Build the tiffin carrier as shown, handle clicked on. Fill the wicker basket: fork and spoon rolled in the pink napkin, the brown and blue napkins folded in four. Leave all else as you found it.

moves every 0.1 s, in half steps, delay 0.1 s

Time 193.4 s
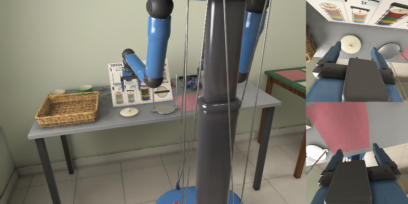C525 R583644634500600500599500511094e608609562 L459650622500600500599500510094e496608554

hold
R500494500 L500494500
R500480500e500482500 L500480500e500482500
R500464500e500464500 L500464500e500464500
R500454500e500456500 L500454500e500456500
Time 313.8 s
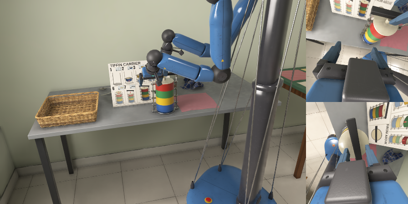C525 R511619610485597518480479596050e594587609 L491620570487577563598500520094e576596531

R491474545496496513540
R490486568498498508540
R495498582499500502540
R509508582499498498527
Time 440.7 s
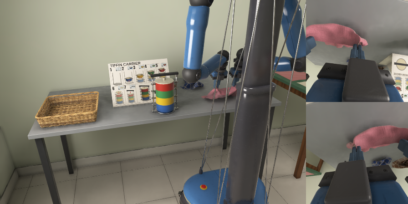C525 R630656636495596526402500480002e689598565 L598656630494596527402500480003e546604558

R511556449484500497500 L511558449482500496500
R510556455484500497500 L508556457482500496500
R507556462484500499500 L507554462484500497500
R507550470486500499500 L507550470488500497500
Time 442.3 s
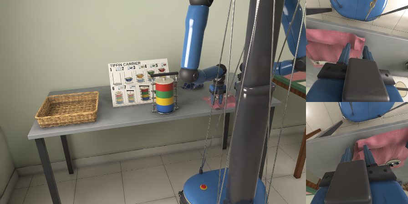C525 R638676622498600507402500480040e690596561 L596676614498600507402500480041e541603554

hold
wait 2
R500500502
hold
hold
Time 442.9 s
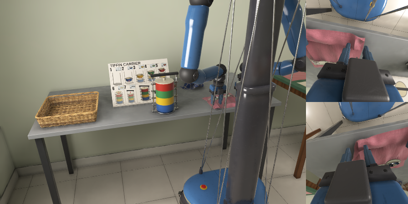C525 R638676622499600507402500480040e690596561 L596676614498600507402500480041e541603554

hold
R500496500500506500500 L500498500500492500500
R500494502498514500500 L498496500498486500500
R502492502496522500500 L496492502498478498500
R502490502496528500500 L496490502496472498500
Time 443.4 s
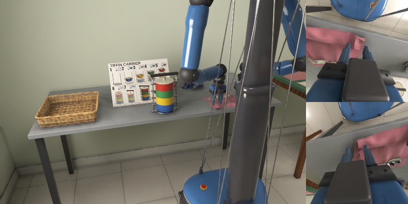C525 R638676623499600507401500484040e689596561 L596676614498600507403500476041e542603554

R500490500496532500500 L496490500496468498500
R502490500496534500500 L496488500496466498500
R502488502496536502500 L496490500496464498500
R500488502494536501500 L496490500494464497500
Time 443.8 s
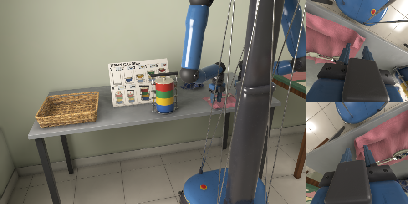C525 R638674623500600504400500505040e688597561 L595674614499600504410501456041e542603554

R498492500496536500500 L498492500496464498500
R498496498498536500500 L500496500498464500500
R498498498498536500500 L500500498500464500500
R498500498500536500500 L500500498500464500500
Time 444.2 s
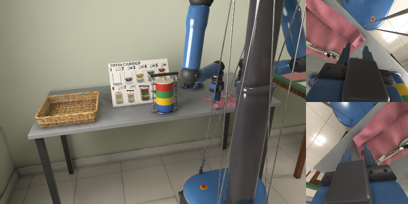C525 R638672623500600500407500536040e686597561 L594672614500600500428500431041e543603553

R496500498500536500500 L500500498500464500500
R496500496500536500500 L500500500500464500500
R494500497500536500500 L500500500500464500500
R496502498500536500500 L500500500500464500500
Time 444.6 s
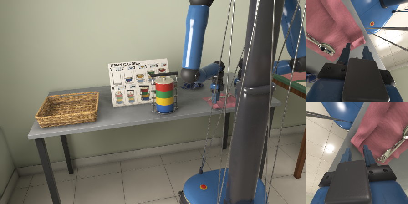C525 R637672622500600500420500560040e687597562 L594672614500600500450500414041e543603553

R496502498500536500500 L502500498500464500500
R496500496500534500500 L502500498500464500500
R494500495500534500500 L500500498500464500500
R496500496500536500500 L500500498500466500500
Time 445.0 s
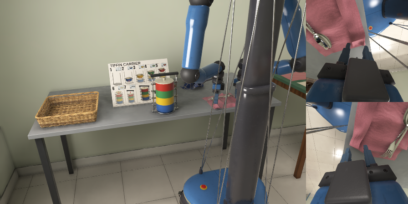C525 R636672622500600500439500579040e688597563 L594672614500600500476500403041e543603554

R496502498500536500500 L500502498500466500500
R496502498500536500500 L502502498500464500500
R496500498500532500500 L502500500500468500500
R496500498500528500500 L500500500500472498500
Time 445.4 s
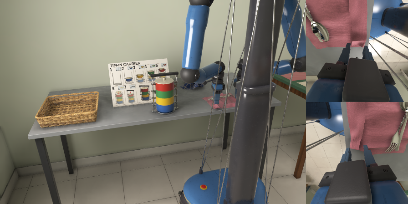C525 R636673621500600500463500593040e688597563 L595673613499600500503500400041e543603554

R496500498500520500500 L500500498500478498500
R498500498500514500500 L500500498500486500500
hold
R500500500500502500500 L500500500500498500500
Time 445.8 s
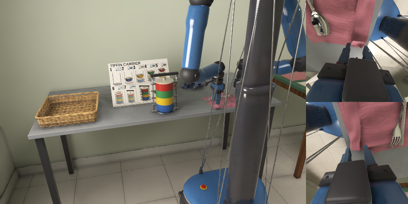C525 R635673621500600500479500598040e689597564 L595673613500600500519500402041e542603553

hold
hold
R500504500500500500504 L500504500500500500504
R498512500 L500512500
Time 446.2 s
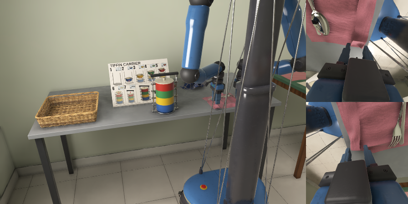C525 R635673621500600500480500598040e689597564 L595673613500600500520500402041e543603553

R498520502 L500520502
R498526502 L498526502
R496528502 L498528500
R496526502 L500526500
